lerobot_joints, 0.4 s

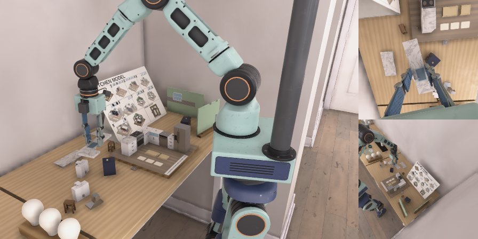R joints 14 42 9 96 -9 41 -81, 555 -69 134, 2 0 -100, -98 18 -1, 41. Torso joints 454. Base. Camera 92 839 662, 13 -90 -41, -99 -15 1
{"j1.pos": 14.3, "j2.pos": 42.5, "j3.pos": 9.0, "j4.pos": 96.1, "j5.pos": -8.6, "j6.pos": 41.2, "j7.pos": -80.8, "grip.pos": 30, "t1.pos": 453.9, "forward.pos": 0.0, "left.pos": 0.0, "turn_left.pos": 0.0}

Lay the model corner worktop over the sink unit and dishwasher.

{"j1.pos": 16.9, "j2.pos": 37.4, "j3.pos": 0.5, "j4.pos": 105.5, "j5.pos": -0.4, "j6.pos": 36.7, "j7.pos": -60.3, "grip.pos": 23, "t1.pos": 454.0, "forward.pos": 0.0, "left.pos": 0.0, "turn_left.pos": 0.0}
